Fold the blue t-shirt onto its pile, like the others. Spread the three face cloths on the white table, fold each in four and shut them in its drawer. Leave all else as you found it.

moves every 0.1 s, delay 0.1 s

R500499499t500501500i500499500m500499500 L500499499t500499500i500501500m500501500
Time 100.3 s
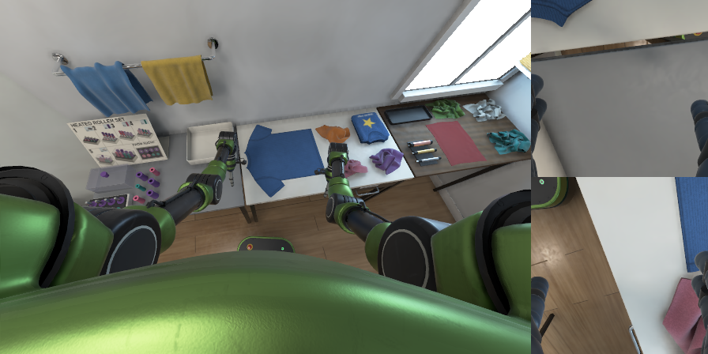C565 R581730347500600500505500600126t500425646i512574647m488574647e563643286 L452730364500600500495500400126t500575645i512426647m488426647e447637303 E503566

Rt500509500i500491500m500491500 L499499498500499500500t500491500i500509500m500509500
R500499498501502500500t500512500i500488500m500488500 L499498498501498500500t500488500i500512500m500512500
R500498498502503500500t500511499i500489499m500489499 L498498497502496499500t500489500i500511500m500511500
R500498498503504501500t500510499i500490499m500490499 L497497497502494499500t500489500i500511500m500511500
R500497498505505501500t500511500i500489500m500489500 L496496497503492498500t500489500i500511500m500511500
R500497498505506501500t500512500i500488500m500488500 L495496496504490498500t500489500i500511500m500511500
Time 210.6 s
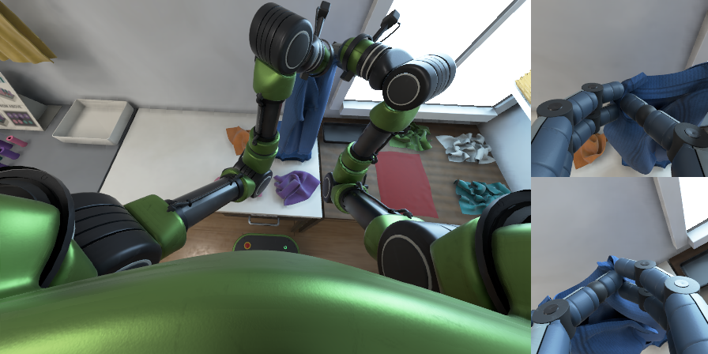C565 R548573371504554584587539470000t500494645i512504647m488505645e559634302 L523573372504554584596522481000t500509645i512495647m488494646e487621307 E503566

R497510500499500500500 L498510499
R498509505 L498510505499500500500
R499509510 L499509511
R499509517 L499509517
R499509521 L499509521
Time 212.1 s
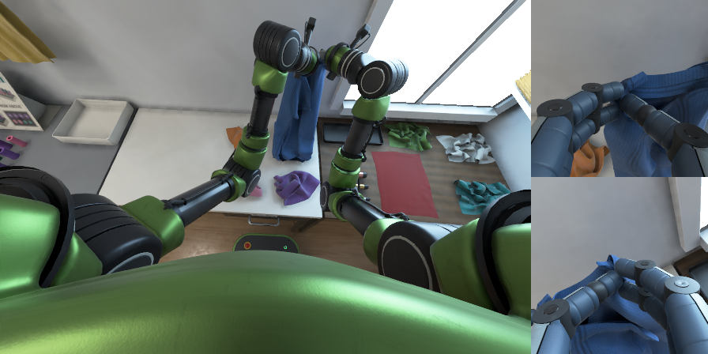C565 R548589393504556582587538470000t500494645i512504647m488505645e557638296 L523589394504556582596521481000t500509645i512495647m488494646e478625308 E503566

R499516516 L499516517500500500500
R499517516499500499500 L500517516
R499517517 L499518516499499499500
R500518516499499499500 L499518516
R500518516500499499500 L499518516
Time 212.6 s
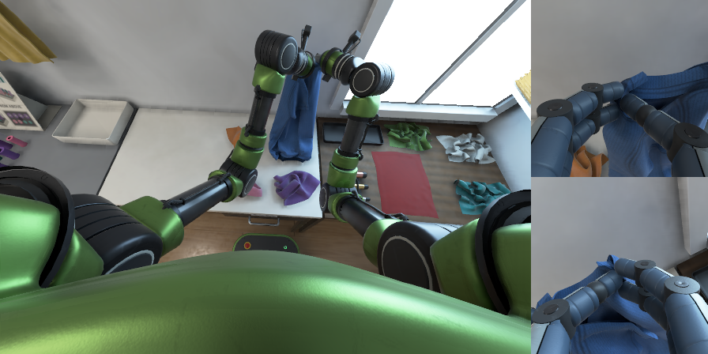C565 R548597401504557582588537470000t500494645i512504647m488505645e557638295 L523597402504557582596521481000t500509645i512495647m488494646e475626309 E503566

R500519516 L500519516
R500519516 L500519515
R499519515500500499500 L499519515
R499519515500499499500 L499519515500500499500
R499519515 L499519516
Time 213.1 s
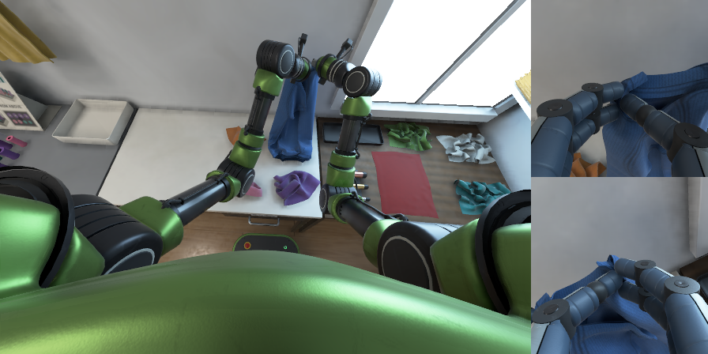C565 R549607409504558582589536470000t500494645i512504647m488505645e557639294 L523607410504558582596520482000t500509645i512495647m488494646e473627309 E503566

R500520515 L500520515
R500521515500500499500 L500521515501499499500
R500521515 L500521514
R499521515 L499521515
R499522514501499499500 L499522514500500499500
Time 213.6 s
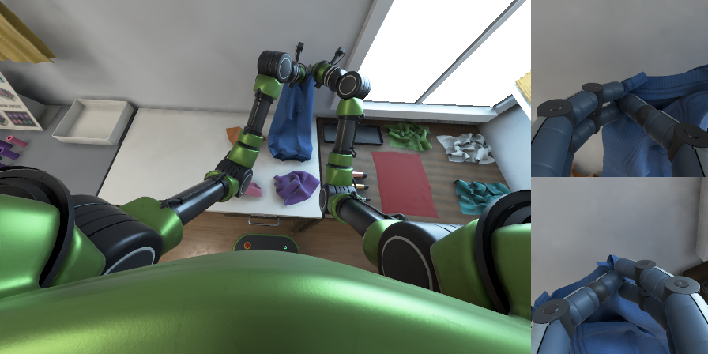C565 R549616416504558582589534471000t500494645i512504647m488505645e557639294 L523616417504557582597519483000t500509645i512495647m488494646e472627309 E503566

R499523514 L499523514
R500522513 L500522513500500499500
R500520512 L500519512
R500516510500500499500 L500516510500499499500
R500514507 L499514507
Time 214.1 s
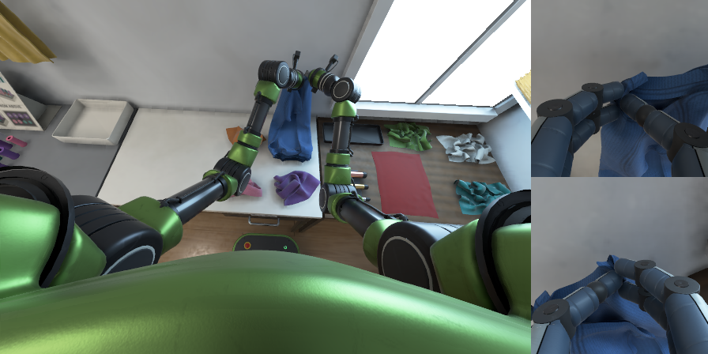C565 R549627423504557582590534472000t500494645i512504647m488505645e557639295 L524627424504557582597518483000t500509645i512495647m488494646e471627310 E503566

R499510505 L499510505
R499507503 L499507503
R499503502 L499503502
L499501500
hold
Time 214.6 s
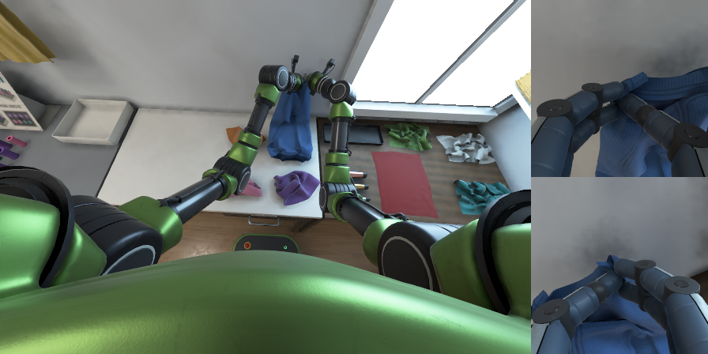C565 R549632426504557582590533472000t500494645i512504647m488505645e557638295 L524632427503558582597517484000t500509645i512495647m488494646e470626310 E503566

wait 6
R499497497 L500496497
R499494495 L500493496
R499490493 L499489494
R499487492 L499487492
R499483490 L499483490
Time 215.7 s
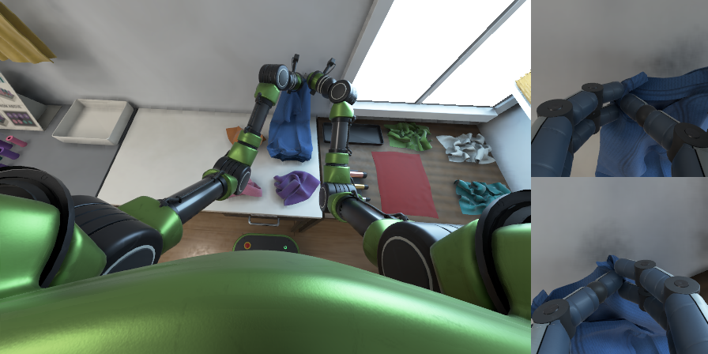C565 R549630425504557582590533472000t500494645i512504647m488505645e557638295 L524630426503557582597517484000t500509645i512495647m488494646e470626310 E503566

R499480489 L499480488500501500500
R499477486500500501500 L499477486500501501500
R499475484 L499475484t500479488
R499473482500501501500 L499473482
R499472481 L499471481
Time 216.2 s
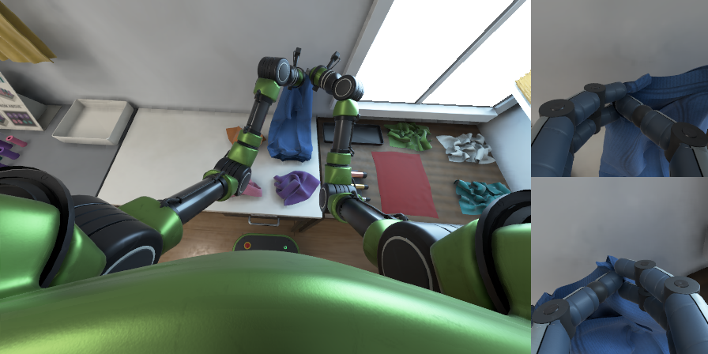C565 R549621420504557582590534472000t500494645i512504647m488505645e557639295 L523621421504557582597518483000t500505644i512497646m488495646e471627310 E503566

R499471480 L499471480500500501500
R499471480 L499471480t500479487
R499472480500500501500 L498472480
R499473480500501501500 L498473480500501500500
R499473479500501501500 L499474479500501501500
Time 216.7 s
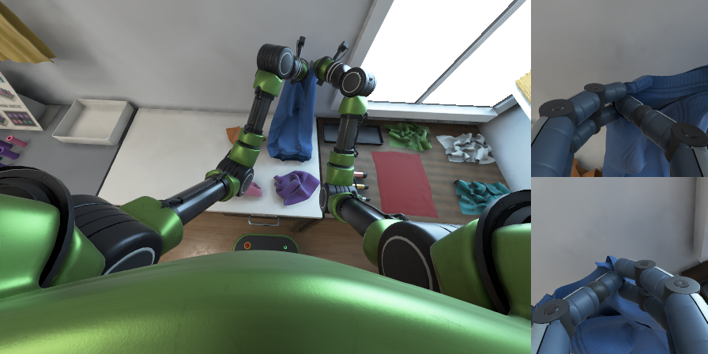C565 R549609412504557582589535472000t500494645i512504647m488505645e557638295 L523608413504557582597519483000t500505644i512497646m488495646e473626309 E503566

R498473479 L499474478
R498474478 L499474478
R499475477500501501500 L498475477
R499476476 L499476476501500500500
R499477474501501501500 L499477474
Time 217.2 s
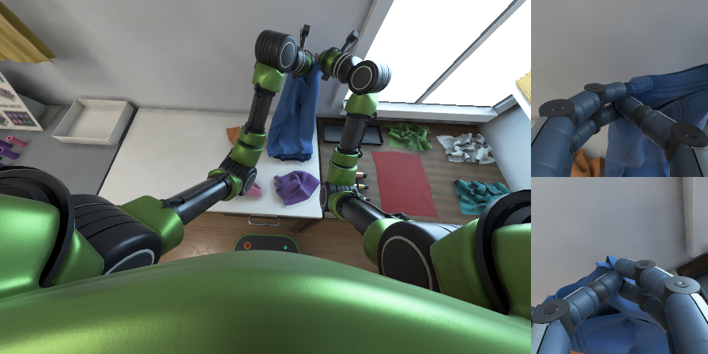C565 R548597402504557582589536471000t500494645i512504647m488505645e557638296 L523597403504557582596520482000t500505644i512497646m488495646e475625309 E503566

R498477473 L499477473501500501500
R498478472502501501500 L498478473501500501500
R498478473502501501500 L499478474502501501500
R499478474502501501500 L499478474
R499477477502500501500 L498477476502500500500
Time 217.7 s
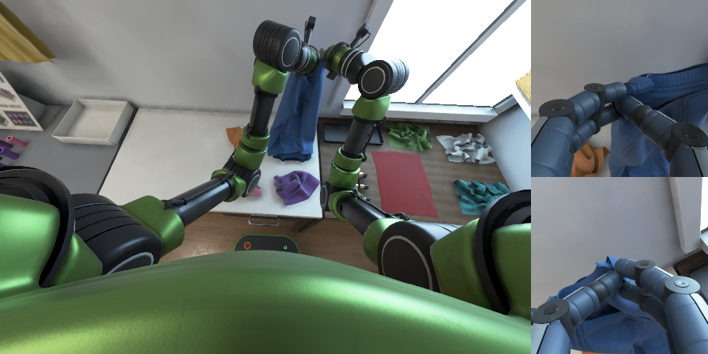C565 R548587391504556583588538470000t500494645i512504647m488505645e557638296 L523587392504556583596521481000t500505644i512497646m488495646e479624308 E503566

R498477479502500501500 L498477478502500500500
R498477481503500500500 L498476481503500500500
R498476482503500500500 L498475483503500500500
R497475485504500500500 L497475485504500500500
R496475487504500500500 L497476486504499500500
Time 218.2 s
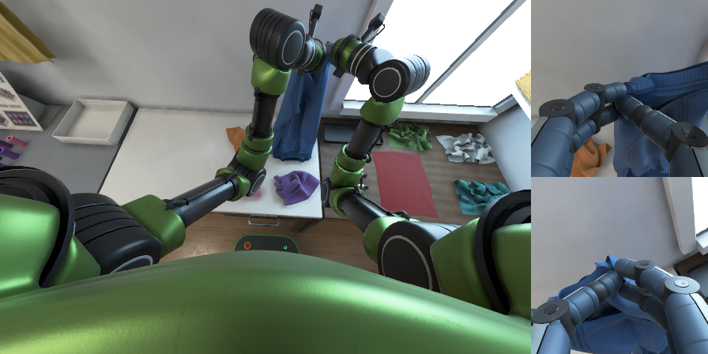C565 R548577381504552585587540472000t500494645i512504647m488505645e558636299 L522577383504552585596522482000t500505644i512497646m488495646e483622309 E503566

R496477489504500500500 L496478489505499500500
R496479491504500500500 L496479491504500500500
R496483492504500500500 L496482493504500500500
R496485494504500499500 L497485494503500500500
R497488495 L497489495503500500500
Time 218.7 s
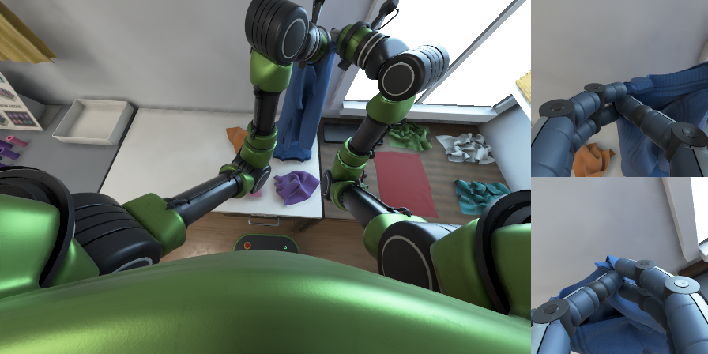C565 R546567377504547588587542474000t500494645i512504647m488505645e558632304 L521567378504547588596523484000t500505644i512497646m488495646e486618310 E503566

R498491497502500500500 L498491496
R499494498
R499497498501500500500
hold
hold
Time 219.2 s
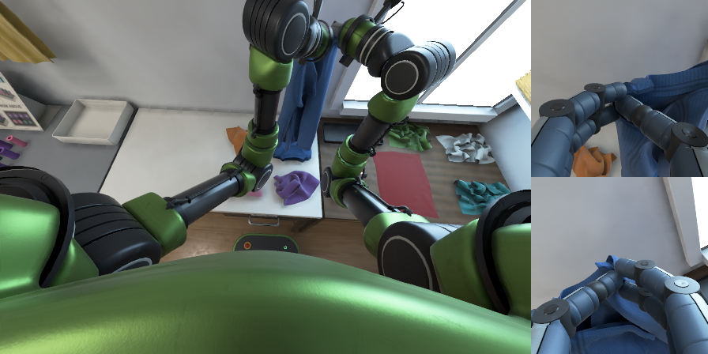C565 R546564376504544590587542475000t500494645i512504647m488505645e558631306 L521563377504544590596523484000t500505644i512497646m488495646e487617310 E503566

L498499499
hold
hold
hold
R499499499
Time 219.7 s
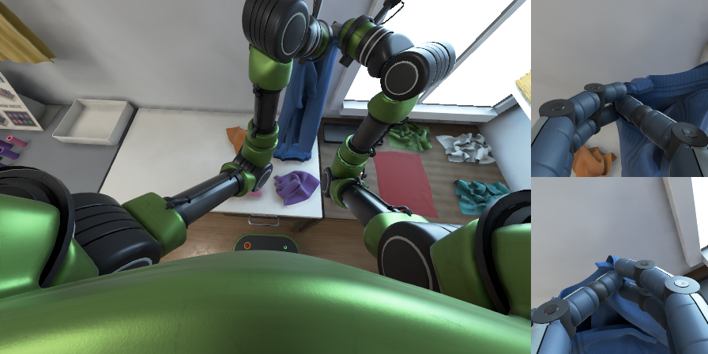C565 R546564376504544590587542476000t500494645i512504647m488505645e558631306 L521563377504544590596523484000t500505644i512497646m488495646e487617311 E503566

hold
L498499499
hold
hold
L499499498501500499500
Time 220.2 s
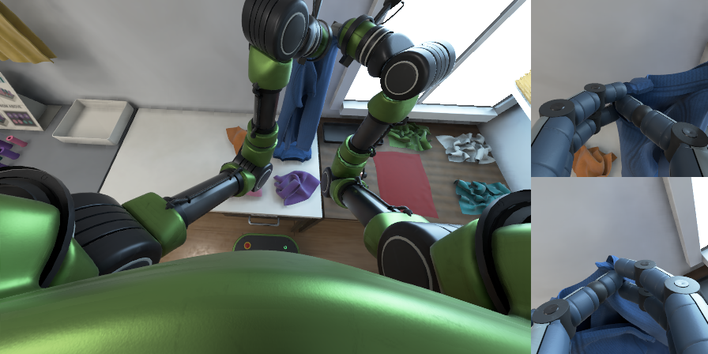C565 R546564376504544590587542476000t500494645i512504647m488505645e558631306 L521563378504544590596523484000t500505644i512497646m488495646e487617311 E503566

hold
hold
hold
hold
hold
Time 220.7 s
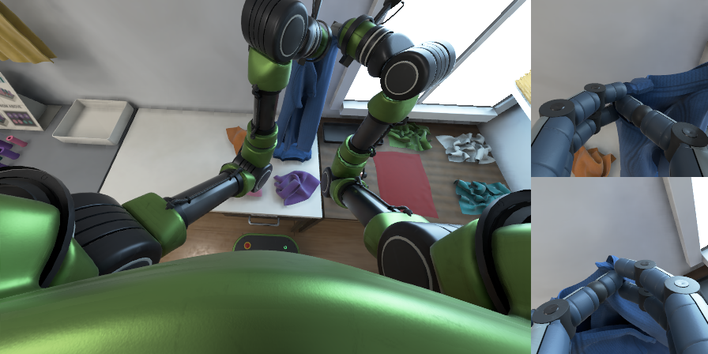C565 R546564376504544590587542476000t500494645i512504647m488505645e558631306 L521563377504544590596523484000t500505644i512497646m488495646e487617310 E503566

hold
B498502500
B494507500
B488514500
L495498496500500500500 B482520501
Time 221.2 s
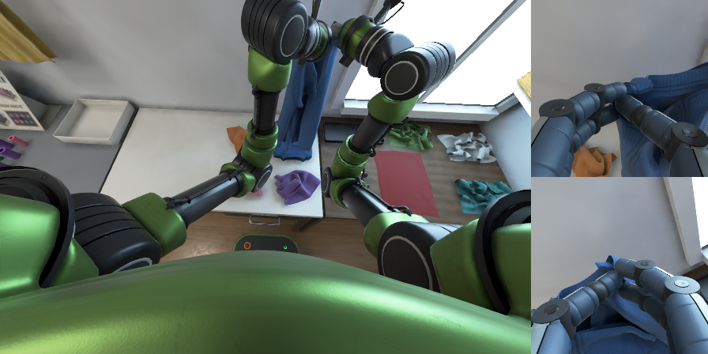C566 R546564376504544590587542475000t500494645i512504647m488505645e557631306 L520564377504544590596523484000t500505644i512497646m488495646e486617310 E503566

B477526501
B473531501
B469536500
L500499500 B466540501
B462543501
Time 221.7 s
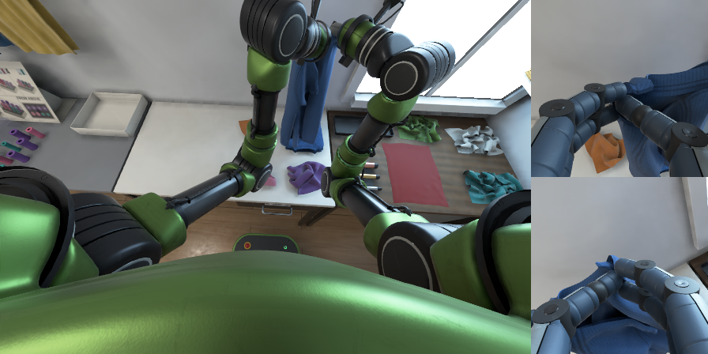C565 R546564376504544590587542476000t500494645i512504647m488505645e559631308 L520563377504544590596523484000t500505644i512497646m488495646e489617312 E503566

B459546501
B457549501
B456552501
B455553501
B454553501
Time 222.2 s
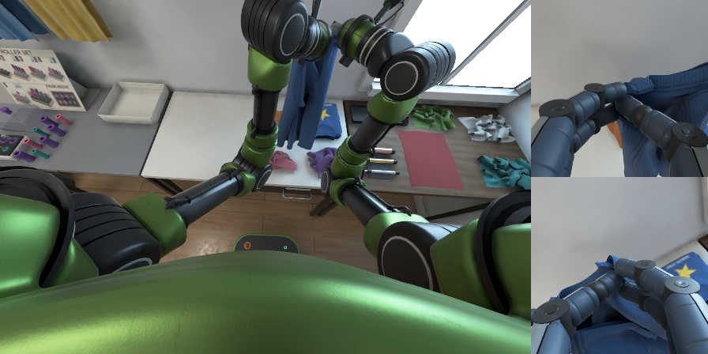C565 R546563376504544590587542476000t500494645i512504647m488505645e560631308 L520563377504544590596523484000t500505644i512497646m488495646e490617313 E503566

B454552501
B456550501
B458548501
B460546501
B462544501
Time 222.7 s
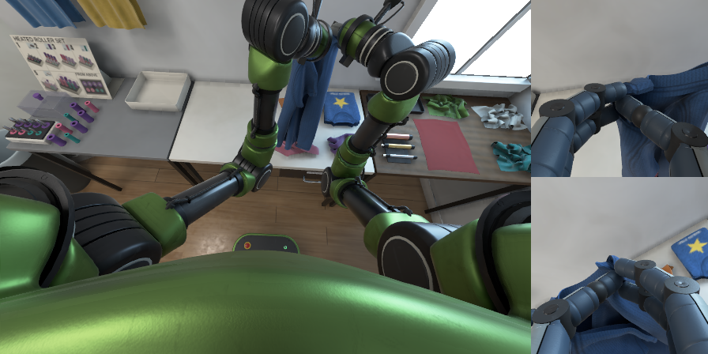C565 R546563376504544590587542476000t500494645i512504647m488505645e561631308 L521563378504544590596523484000t500505644i512497646m488495646e490617313 E503566

B465540501
B469535501
B474530501
B479524501
B484518500
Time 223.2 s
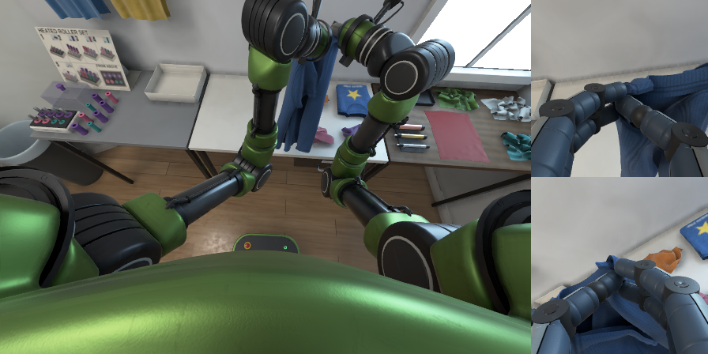C565 R546563377504544590587542476000t500494645i512504647m488505645e560631308 L521563378504544590596523484000t500505644i512497646m488495646e489617312 E503566

B489513500
B494507500
hold
hold
hold
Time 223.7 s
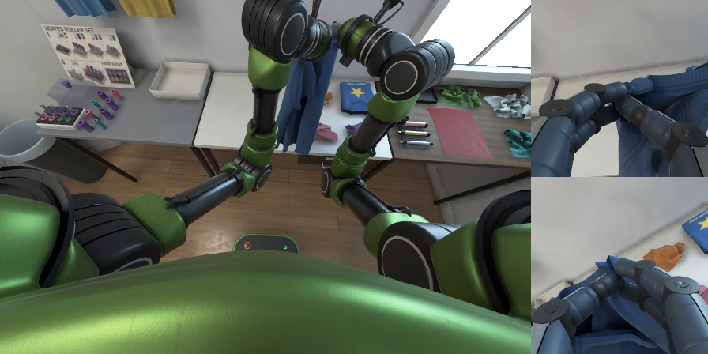C565 R546564377504544590587542475000t500494645i512504647m488505645e558631306 L521563378504544590596523484000t500505644i512497646m488495646e487617311 E503566

hold
hold
hold
hold
hold
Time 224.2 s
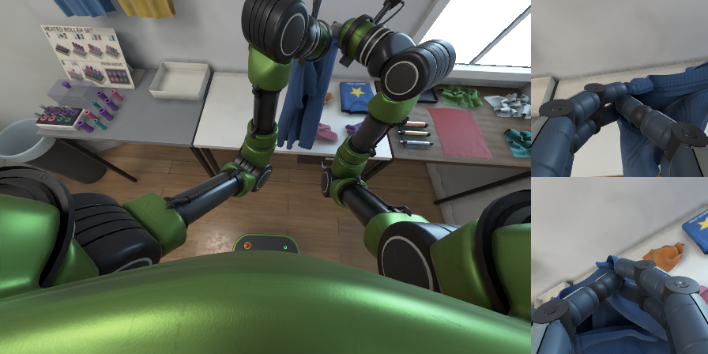C565 R546563376504544590587542476000t500494645i512504647m488505645e558631306 L521563377504544590596523484000t500505644i512497646m488495646e487617311 E503566

hold
hold
hold
hold
hold
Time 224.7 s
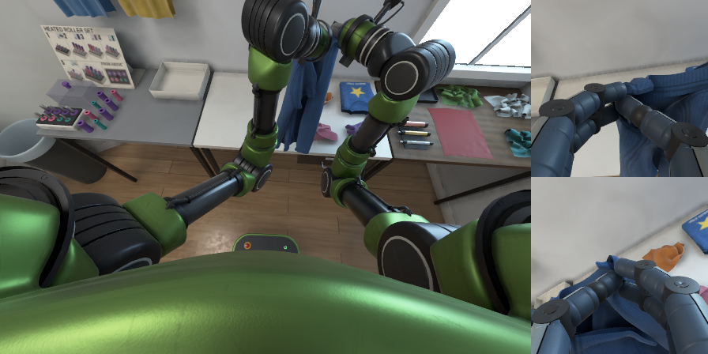C565 R546564376504544590587542476000t500494645i512504647m488505645e558631306 L521563377504544590596523484000t500505644i512497646m488495646e487617310 E503566

hold
hold
hold
hold
hold
